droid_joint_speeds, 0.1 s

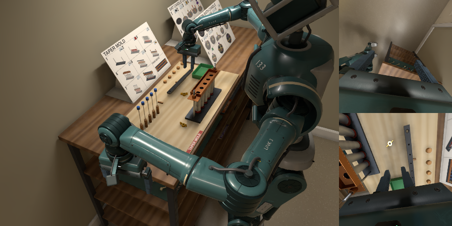R joints 99 71 -105 104 -87 80 -43, 433 -367 1005, 1 5 -100, 96 -27 0, 31. L joints 105 72 -95 89 -86 99 -77, 451 449 1108, 0 0 -100, 100 -8 0, 110. Torso joints 465. Base. Camera 202 853 1742, 21 -73 -65, -97 -23 -5

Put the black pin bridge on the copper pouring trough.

[-0.36, -0.23, -0.05, -0.79, 0.06, -0.34, -0.56, 0.72, 0.00, 0.00, 0.00, 0.00, 0.00, 0.00, 0.00, 0.00, 0.000, 0.000, 0.000, 0.00]
